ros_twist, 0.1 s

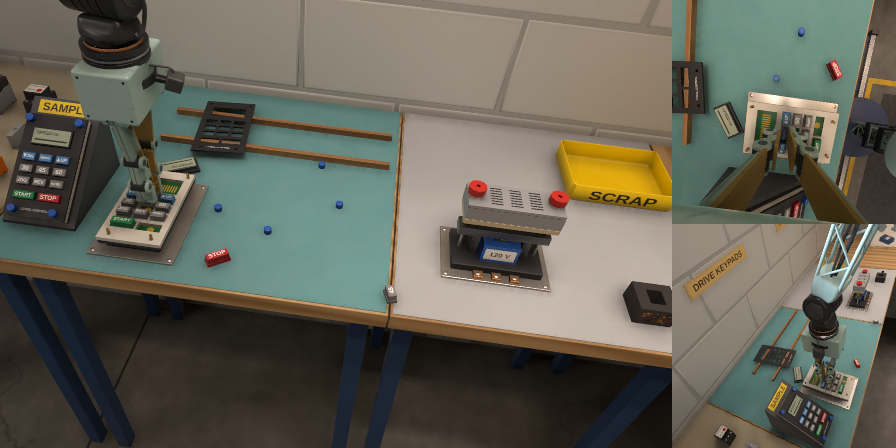R 612 -86 63, 0 0 -100, -100 0 0, 12. Camera -35 -448 669, 71 5 -70, 13 -99 6

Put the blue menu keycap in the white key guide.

twist: {linear: {x: 0.000, y: 0.000, z: 0.000}, angular: {x: 0.00, y: 0.00, z: 0.00}}
gripper: {position: 0.008}
